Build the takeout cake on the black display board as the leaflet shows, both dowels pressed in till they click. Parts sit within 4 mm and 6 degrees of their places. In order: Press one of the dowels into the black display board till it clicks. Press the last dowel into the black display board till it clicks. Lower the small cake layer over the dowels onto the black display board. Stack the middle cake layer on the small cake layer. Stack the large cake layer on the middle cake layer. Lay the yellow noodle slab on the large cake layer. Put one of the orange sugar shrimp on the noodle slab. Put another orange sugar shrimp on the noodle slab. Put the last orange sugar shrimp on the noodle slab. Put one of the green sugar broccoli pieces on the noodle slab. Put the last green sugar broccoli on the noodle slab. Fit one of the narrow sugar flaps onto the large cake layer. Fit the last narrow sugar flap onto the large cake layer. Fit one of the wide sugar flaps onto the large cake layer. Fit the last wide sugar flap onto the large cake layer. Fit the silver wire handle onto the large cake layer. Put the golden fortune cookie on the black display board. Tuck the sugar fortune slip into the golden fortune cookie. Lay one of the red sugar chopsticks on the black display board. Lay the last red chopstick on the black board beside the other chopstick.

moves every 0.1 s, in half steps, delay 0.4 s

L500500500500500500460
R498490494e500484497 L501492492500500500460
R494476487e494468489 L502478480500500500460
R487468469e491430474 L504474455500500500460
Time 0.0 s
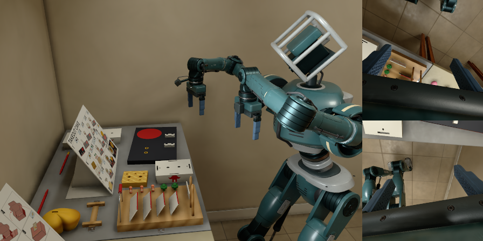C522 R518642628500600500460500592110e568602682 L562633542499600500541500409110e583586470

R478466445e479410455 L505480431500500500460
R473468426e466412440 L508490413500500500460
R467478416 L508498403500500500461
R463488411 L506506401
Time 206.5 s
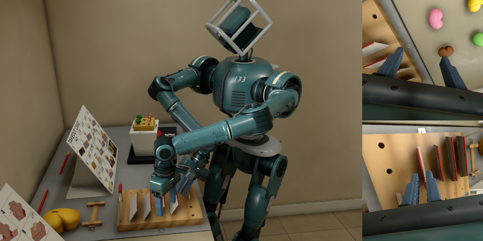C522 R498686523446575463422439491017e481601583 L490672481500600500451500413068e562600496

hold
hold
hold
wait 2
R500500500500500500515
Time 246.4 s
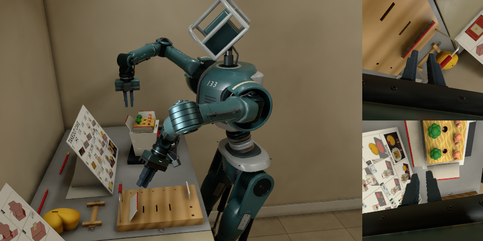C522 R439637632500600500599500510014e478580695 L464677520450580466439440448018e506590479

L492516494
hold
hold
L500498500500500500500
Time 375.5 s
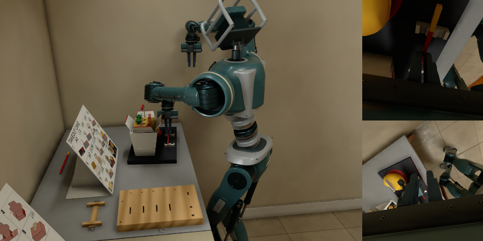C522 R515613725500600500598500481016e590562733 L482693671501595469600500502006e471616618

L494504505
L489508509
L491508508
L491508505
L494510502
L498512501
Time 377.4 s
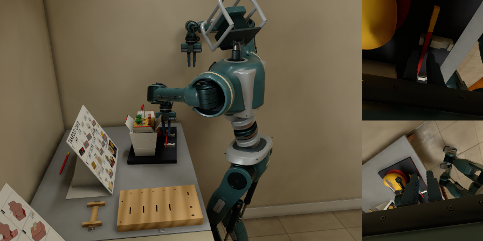C522 R515613725500600500598500481016e590562733 L479696674500595469600500501016e474618620

R465500448500464500532e454508507 L459414503511500501500
R455510433500446500500e442502502 L449414485516500500500
R453518430500438500500e438494494 L444416476516500500500
R454522432500434500500e439492489 L443420472516500500500
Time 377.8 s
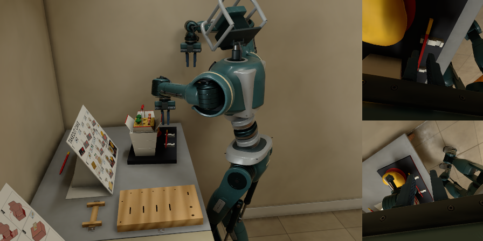C522 R514612723500600500599500484032e589562733 L477682683500596470600500501016e479613626

R456526435498434501500e437496487 L442424468516500500500
R456528435498434501500e436500485 L441424463516500500540
R456530435498434501500e435502484 L440426462516500500540
R456532435500434500500e433506482 L438430460514500499539
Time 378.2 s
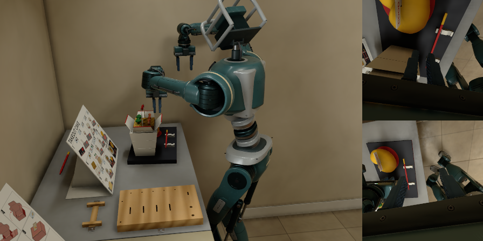C522 R504615709500600500597500525060e577562733 L466663680500598481600501501016e469601617

R459534441500442500500e438510481 L443440462512500498500
R464538447498454501500e443512482 L448452462510500500500
R474534462498470501500 L460468471
R484524477500486503500 L473484480503500500500
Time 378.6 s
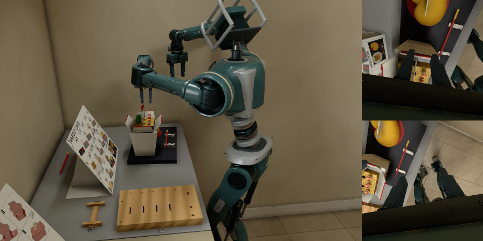C522 R495621695500600500573500569060e563561730 L453646672499600494600501501035e461592602

R494512489498496501500 L487494490
R499504498500498500500
hold
hold
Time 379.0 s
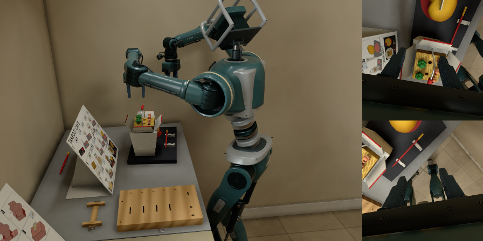C522 R488629684500600500548500588060e551564726 L443637664500600500600500501060e457588591

hold
B500500503
B499498510
B499496517
B499495524
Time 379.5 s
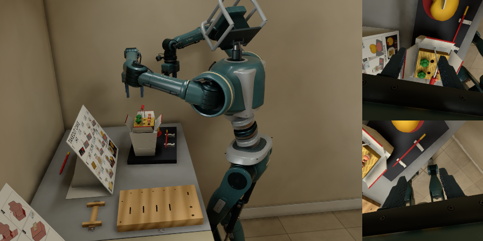C522 R487630684500600500547500588060e549564725 L441637663500600500600500501060e457588590

B500494531
B500492538
B499490544
B498489550
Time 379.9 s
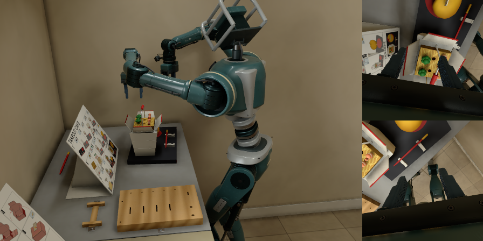C522 R485629682500600500544500590060e547564725 L441637660500600500600500505060e458588588

B499488555
B499488559
B499487564
B499485570
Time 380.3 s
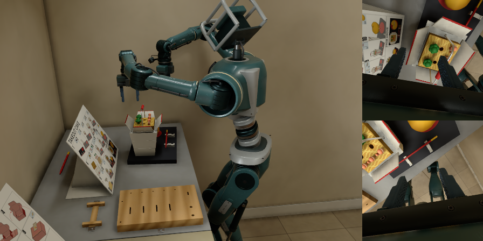C522 R479630674500600500533500595060e536564725 L437637647500600500599500517060e463588578

B499484573
B499484577
B499484579
B499483581
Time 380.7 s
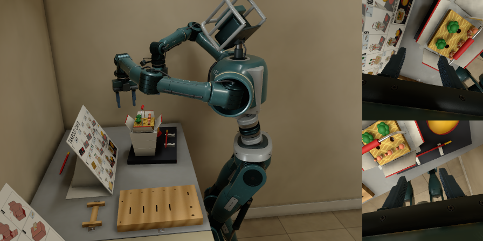C522 R472630661500600500514500599060e519564722 L436637627500600500594500535060e474588564

B499483582
B499482583
B498482583
B498483582
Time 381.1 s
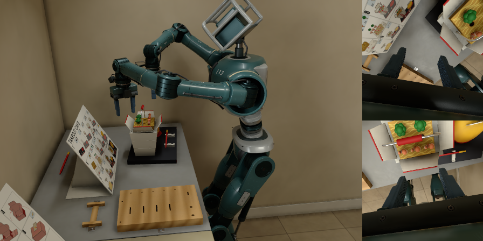C522 R467630644500600500490500600060e498564714 L440637601500600500583500556060e491588550

B499483582
B499483581
R500500500 B499484577
B499484575
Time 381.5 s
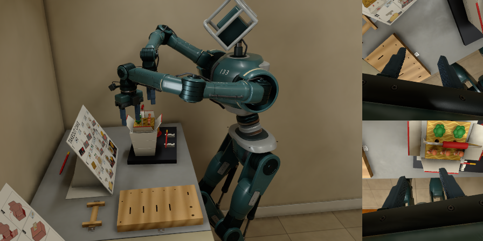C522 R466630624500600500466500594060e478564700 L451637577500600500566500575060e513588540

B499484572
B499485568
B499487563
B499488559
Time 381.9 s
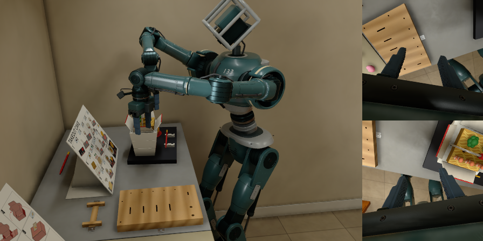C522 R470629606500600500444500583060e463564682 L466637556500600500545500589060e536588535

B499489554
B499490547
B499491541
B499493536
